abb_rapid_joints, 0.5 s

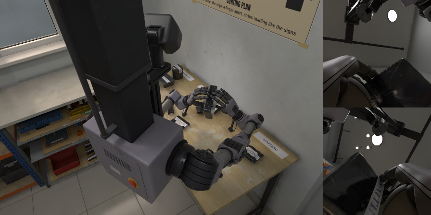R joints 48 1 36 132 -105 -115, 576 -8 263, 7 99 13, -39 -10 92, 96, tips 15 -10 123, 26 108 123, 5 105 125, -16 103 121, -39 99 105. L joints 34 3 62 132 -91 -111, 560 14 261, 21 -97 10, 40 -1 -92, 96, tips 15 15 122, 26 -103 125, 5 -101 126, -16 -101 122, -38 -95 107. Torso joints 390. Base. Camera -313 -414 1075, 56 50 -66, 60 -79 -9
T_ROB_R: MoveAbsJ [48.4,1.0,35.5,131.7,-104.8,-115.0], vmax, fine, tool0;
T_ROB_R: g_MoveTo 96.0;
T_ROB_R: Set_thumb [14.8,-10.4,123.0];
T_ROB_R: Set_index [26.2,107.7,123.2];
T_ROB_R: Set_middle [5.0,104.9,125.3];
T_ROB_R: Set_ring [-15.8,102.7,121.4];
T_ROB_R: Set_little [-39.0,98.7,105.0];
T_ROB_L: MoveAbsJ [34.2,2.5,62.1,131.9,-91.1,-110.6], vmax, fine, tool0;
T_ROB_L: g_MoveTo 96.0;
T_ROB_L: Set_thumb [14.6,15.4,121.7];
T_ROB_L: Set_index [25.6,-102.5,125.4];
T_ROB_L: Set_middle [5.0,-100.8,126.0];
T_ROB_L: Set_ring [-15.7,-101.4,121.9];
T_ROB_L: Set_little [-38.2,-95.1,106.7];
Set_torso [390.2];
Set_base [0.0,0.0,0.0];

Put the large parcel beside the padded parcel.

T_ROB_R: MoveAbsJ [48.8,0.9,34.9,131.5,-104.9,-115.3], vmax, fine, tool0;
T_ROB_R: g_MoveTo 88.8;
T_ROB_R: Set_thumb [16.9,29.8,126.5];
T_ROB_R: Set_index [24.0,83.2,128.8];
T_ROB_R: Set_middle [5.0,88.4,125.3];
T_ROB_R: Set_ring [-15.8,95.8,122.5];
T_ROB_R: Set_little [-38.0,94.7,107.0];
T_ROB_L: MoveAbsJ [34.2,2.4,62.1,131.8,-91.0,-110.6], vmax, fine, tool0;
T_ROB_L: g_MoveTo 86.8;
T_ROB_L: Set_thumb [14.9,-14.6,125.6];
T_ROB_L: Set_index [23.6,-78.8,129.3];
T_ROB_L: Set_middle [4.0,-87.1,126.7];
T_ROB_L: Set_ring [-14.7,-93.2,123.0];
T_ROB_L: Set_little [-38.1,-95.1,106.8];
Set_base [0.1,0.2,0.0];
